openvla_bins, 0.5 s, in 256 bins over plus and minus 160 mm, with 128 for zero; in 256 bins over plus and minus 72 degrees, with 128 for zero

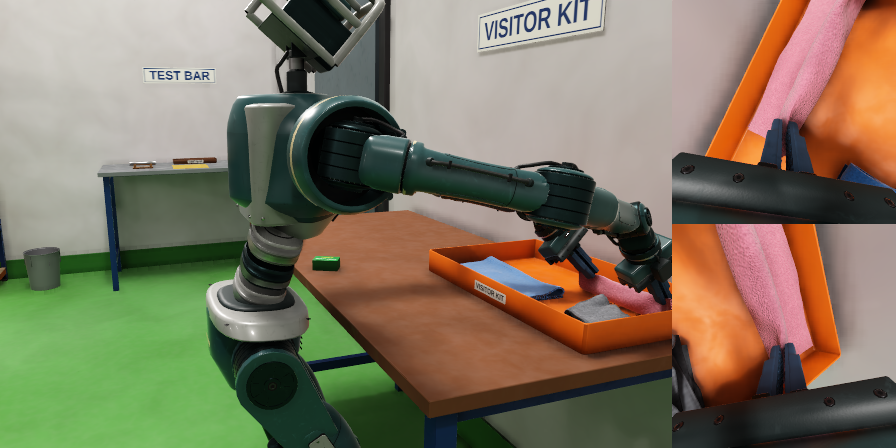R 650 143 1118, 55 72 43, 78 -63 6, 5. L 589 109 1299, 68 74 3, -68 64 -37, 7. Base. Camera 434, -1 -98 -20

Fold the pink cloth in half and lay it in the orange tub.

105 153 126 118 121 145 55 106 152 125 121 134 146 56 128 128 128
